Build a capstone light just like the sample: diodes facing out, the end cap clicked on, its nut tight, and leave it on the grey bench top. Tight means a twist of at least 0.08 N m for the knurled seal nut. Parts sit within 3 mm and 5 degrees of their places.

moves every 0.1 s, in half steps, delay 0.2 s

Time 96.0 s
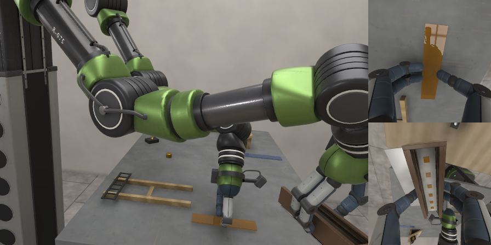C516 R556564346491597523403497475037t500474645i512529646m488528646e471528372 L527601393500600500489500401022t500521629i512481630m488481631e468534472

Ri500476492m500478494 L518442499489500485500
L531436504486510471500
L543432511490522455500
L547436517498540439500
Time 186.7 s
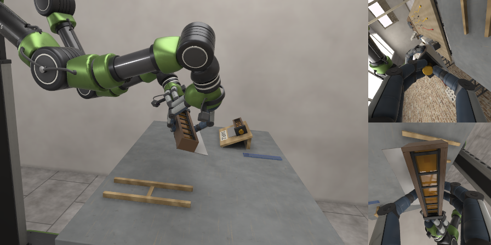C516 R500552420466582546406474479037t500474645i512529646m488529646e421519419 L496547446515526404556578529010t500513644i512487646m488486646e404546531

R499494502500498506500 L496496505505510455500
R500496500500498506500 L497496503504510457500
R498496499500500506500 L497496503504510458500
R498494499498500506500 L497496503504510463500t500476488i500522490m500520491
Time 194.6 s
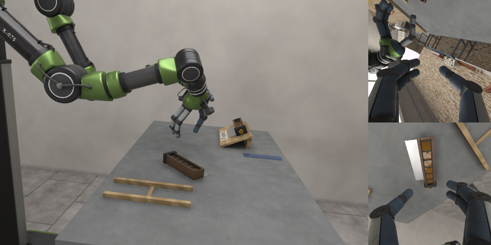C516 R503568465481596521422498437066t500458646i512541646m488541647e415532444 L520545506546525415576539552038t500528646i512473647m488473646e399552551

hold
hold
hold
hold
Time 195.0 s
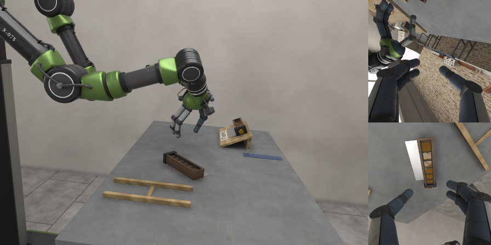C516 R503568465481596521422498437066t500458646i512541646m488541647e415532443 L521545506546525415576539552038t500528646i512473647m488473646e399552551

hold
hold
hold
hold
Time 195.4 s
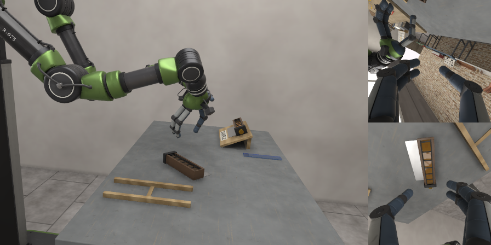C516 R503568465481596521422498437066t500458646i512541646m488541647e415532443 L520545506546525415576539552038t500528646i512473647m488473646e399552551

done
